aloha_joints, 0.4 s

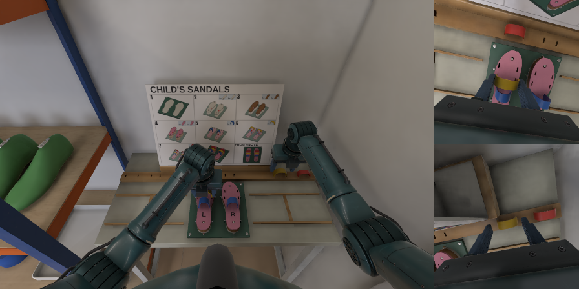R joints 39 12 -19 62 19 -86 10, 594 -237 58, 20 0 -98, 1 -100 0, 62. L joints 27 -1 -35 84 8 -97 35, 486 41 63, 20 -1 -98, -1 -100 1, 49. Torso joints 492. Base. Head 0 43. Camera 112 0 625, 73 0 -68, 0 -100 0
[0.470, -0.015, -0.608, 1.473, 0.145, -1.695, 0.606, 0.44, 0.679, 0.206, -0.328, 1.088, 0.329, -1.501, 0.179, 0.57, 0.492, 0.000, 0.000, 0.000, 0.001, 0.751]

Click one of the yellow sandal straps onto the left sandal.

[0.461, -0.015, -0.616, 1.466, 0.128, -1.679, 0.617, 0.40, 0.679, 0.206, -0.328, 1.088, 0.329, -1.501, 0.179, 0.57, 0.492, 0.000, 0.000, 0.000, 0.000, 0.751]
